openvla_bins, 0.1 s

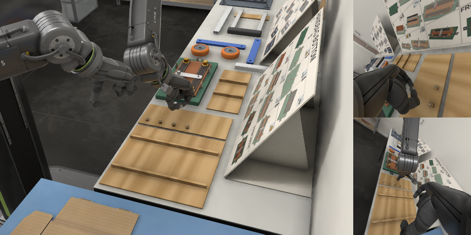R -123 -36 802, 2 79 62, 81 -38 45, 39, tips 13 4 97, 13 74 98, 5 37 63, -8 34 55, -18 33 50. L 10 -26 1049, 2 79 61, -78 39 -48, 2, tips 15 -29 90, 15 -49 91, 6 -37 53, -8 -35 47, -18 -35 43. Base. Camera 663, -2 -79 -61

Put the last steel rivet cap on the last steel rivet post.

128 128 128 128 128 128 124 128 128 128 128 128 128 128 128 128 128 128 128 128 128 128 129 126 131 128 131 131 0 128 128 128 128 128 128 128 128 128 128 128 128 128 128 128 128 128 128
